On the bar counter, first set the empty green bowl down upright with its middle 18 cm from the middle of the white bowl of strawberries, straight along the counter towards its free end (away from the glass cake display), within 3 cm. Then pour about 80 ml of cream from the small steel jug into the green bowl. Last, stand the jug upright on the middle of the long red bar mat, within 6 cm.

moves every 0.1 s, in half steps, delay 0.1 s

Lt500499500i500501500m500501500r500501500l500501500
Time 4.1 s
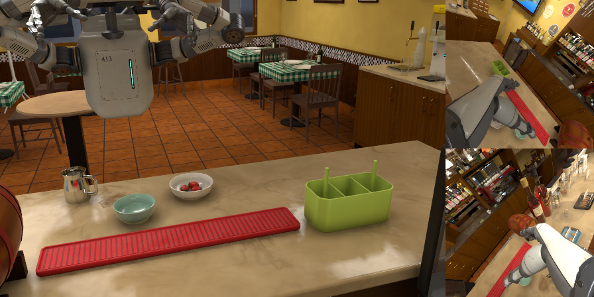C521 R397516515567547443429519432096t515488623i521606624m504606625r487607622l472604602e323519559 L463527542470545416405484526096t515512623i521394624m504394625r487393622l472396602e507532614

L499504494t500489501i500512501m500512500r500512500l500509505
L498510489503500500500i500513501l500508504
L495520476506502499500t500485501i500513501m500512500r500512500
L494532464506504499500t500487500i500512500m500512500r500512500l501510504
L491546451507504497500t500487500i500512500m500512500r500512500l500513502
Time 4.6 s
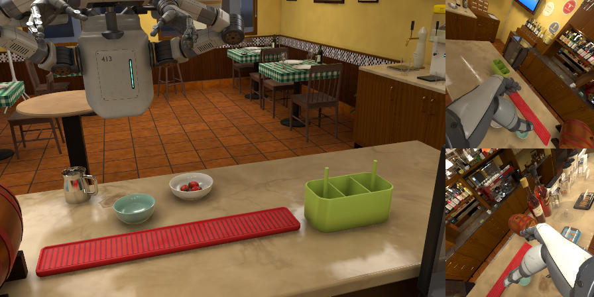C521 R397516515567547443429519432096t515488623i521606624m504606625r487607622l472604602e323519559 L463532537469548418405484527071t515496625i521411626m504409625r488408622l473407608e507533611

L490560441510504497500t500488500i500510500m500512500r500512500l500513501
L488572435511506498500t500488500i500511500m500512500r500512500l500510500
L488578435511506498500t500490500i500510500m500512500r500512500l500508499
L491580437511506498500t500493500i500505500m500505500r500505500l500505500e490524466
L490584439512506497500t500498500i500504500m500504500r500504500l500504500e489520467
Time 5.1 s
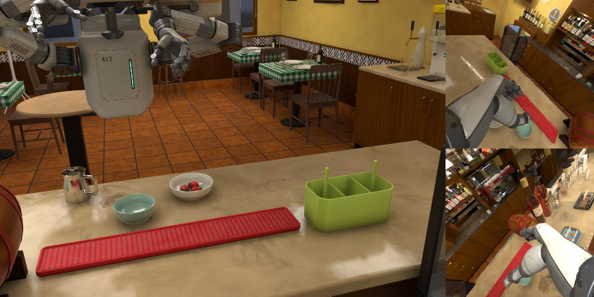C521 R397516515567548443429519432096t515488623i521606624m504606625r487607622l472604602e323519559 L459552521465557425406483530038t515480624i521427626m504427625r488426622l473425609e504539601

L489588440512506497500t500502500m500501500
L490588441514506498500t500495499i500505499m500503499
L491588444513506499500t500499500i500501500m500501500
L490588446511508498500t500492499i500503499m500502500
L490588449512508497500t500501500i500498500m500500501e477528466
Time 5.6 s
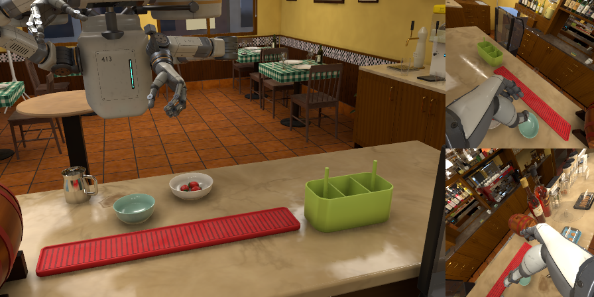C521 R397516515567548443429519432096t515488623i521606624m504606625r487607622l472604602e323519559 L456576505462566435408481534032t515477624i521430625m504429625r488428622l473426609e500548590

L490592449512506497500t500501500e471526462
L489592447511506498500m500499500
L487592449511506498500
L490592453512506497500
L489588457512506497500
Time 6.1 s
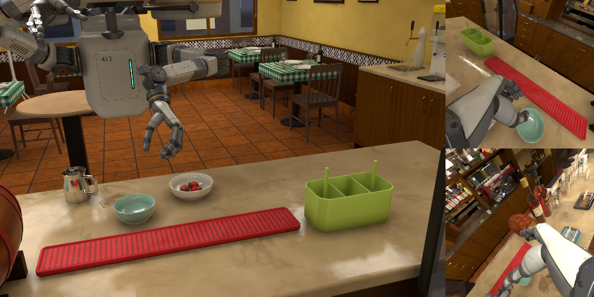C521 R397516515567548443429519432096t515488623i521606624m504606625r487607622l472604602e323519559 L453602492460574446410479538034t515477624i521429625m504428625r488428622l473426609e491557580

L489576465511504498500e461528472
L490562473508504499500e464520474
L492544480e474514484
L495528489503500500500
L497516493503500500500
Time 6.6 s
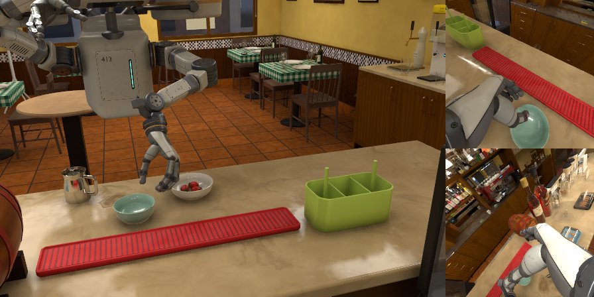C521 R397516515567547443429519432096t515488623i521606624m504606625r487607622l472604602e323519559 L451618485460578453411478539034t515478624i521429625m504428625r488428622l473426609e482563575

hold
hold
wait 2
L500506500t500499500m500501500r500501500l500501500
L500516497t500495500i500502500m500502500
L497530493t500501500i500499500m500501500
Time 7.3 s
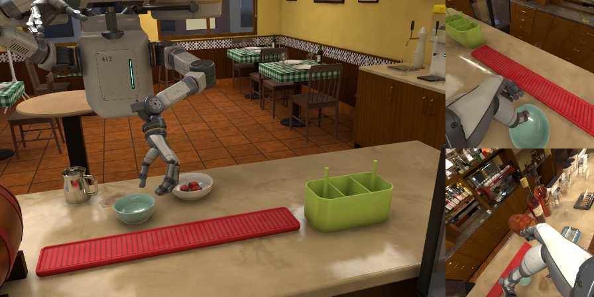C521 R397516515567547443429519432096t515488623i521606624m504606625r487607622l472604602e323519559 L451620485460579454411477539033t515477624i521429625m504429625r488428622l473426609e481564574

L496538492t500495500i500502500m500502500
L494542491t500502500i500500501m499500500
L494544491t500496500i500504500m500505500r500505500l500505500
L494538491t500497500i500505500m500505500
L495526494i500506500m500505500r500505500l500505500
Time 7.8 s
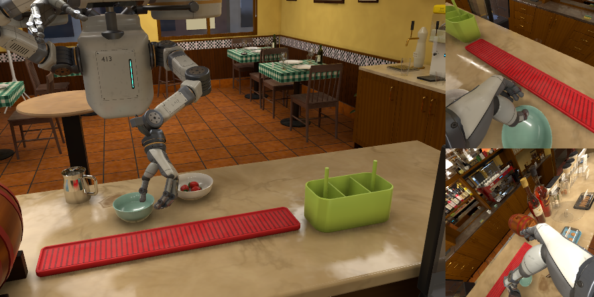C521 R397516515567547443429519432096t515488623i521606624m504606625r487607622l472604602e323519559 L449630483459579454411477539028t515475624i521431626m504432625r488431622l473429609e476570573

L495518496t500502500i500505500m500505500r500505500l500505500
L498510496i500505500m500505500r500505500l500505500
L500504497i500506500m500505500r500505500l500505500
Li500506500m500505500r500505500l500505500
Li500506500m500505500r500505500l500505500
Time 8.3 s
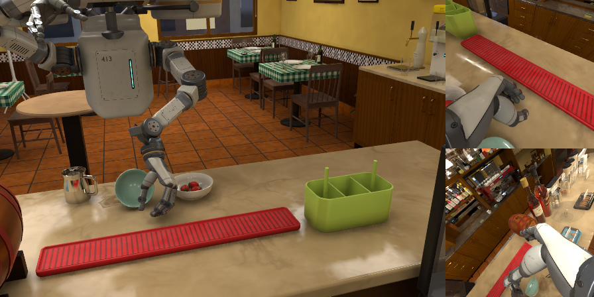C521 R397516515567547443429519432096t515488623i521606624m504606625r487607622l472604602e323519559 L449634481460579454411477539020t515475624i521440626m504440625r488439622l472437609e474572572

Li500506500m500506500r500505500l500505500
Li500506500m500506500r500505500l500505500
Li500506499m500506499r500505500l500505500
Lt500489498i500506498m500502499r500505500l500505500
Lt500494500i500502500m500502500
